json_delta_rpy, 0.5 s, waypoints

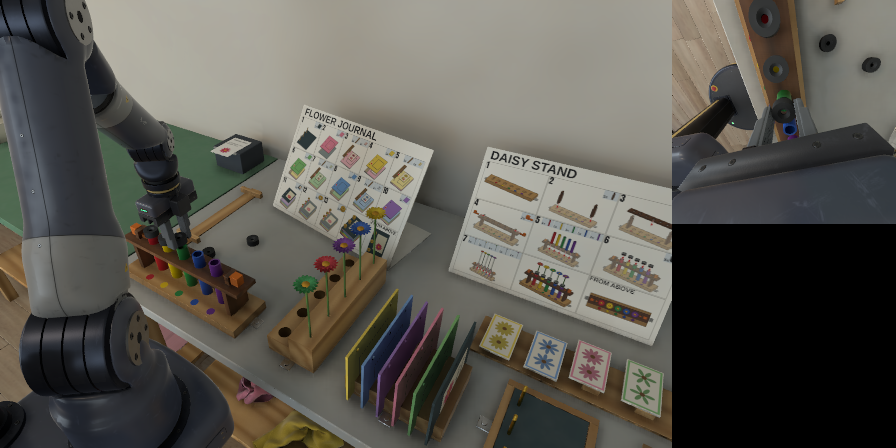R 367 242 155, 1 1 -100, 100 9 1, 31. Base. Camera -59 -439 727, 67 44 -60, 54 -84 -2

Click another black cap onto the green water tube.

{"arm": {"position": {"x": 0.7, "y": -0.1, "z": -11.0}, "rotation": {"roll": -0.5, "pitch": 0.3, "yaw": 0.0}, "grip": 0.19}}
